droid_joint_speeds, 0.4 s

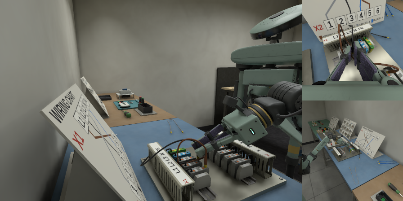R joints -56 67 51 107 96 77 10, 816 -14 98, 56 -61 -57, -74 -67 -1, 6. Torso joints 556. Base. Camera 1168 170 307, -67 -72 -19, -73 69 -2

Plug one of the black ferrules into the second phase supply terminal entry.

[-0.01, -0.01, 0.00, 0.01, 0.00, 0.00, 0.00, 1.00, 0.000, 0.000, 0.000, 0.000]
